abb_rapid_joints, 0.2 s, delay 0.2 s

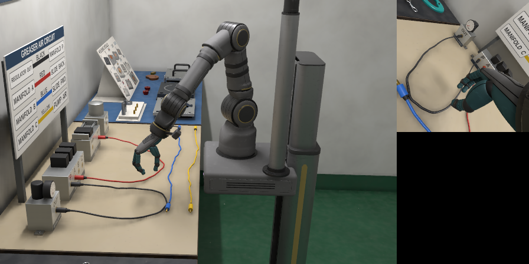R joints -24 3 20 130 -37 27 63, 350 237 914, -14 -2 -99, 97 18 -14, 26, tips 13 20 104, 20 58 106, 5 59 105. Torso joints 519. Base. Camera 195 1597 1558, 0 -94 -35, -100 -1 3
MoveAbsJ [-24.3,3.1,19.8,129.6,-36.6,27.3,63.3], vmax, fine, tool0;
g_MoveTo 26.3;
Set_thumb [12.9,19.8,104.4];
Set_index [20.2,58.3,105.7];
Set_middle [5.0,59.1,105.1];
Set_torso [518.9];
Set_base [0.0,0.0,0.0];

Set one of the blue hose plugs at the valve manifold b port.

MoveAbsJ [-37.3,5.9,26.0,130.2,-59.1,39.0,108.6], vmax, fine, tool0;
g_MoveTo 26.2;
Set_thumb [12.7,20.6,104.5];
Set_middle [5.3,59.5,104.8];
Set_base [0.1,0.0,0.0];
